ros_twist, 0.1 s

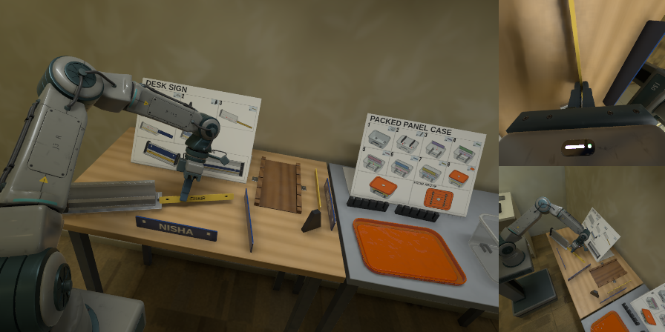R 518 -103 884, -41 15 -90, -88 -32 35, 3. Camera -141 -299 1496, 82 2 -57, 12 -98 14

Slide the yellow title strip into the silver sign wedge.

twist: {linear: {x: -0.005, y: 0.026, z: -0.006}, angular: {x: 0.00, y: 0.00, z: 0.00}}
gripper: {position: 0.000}
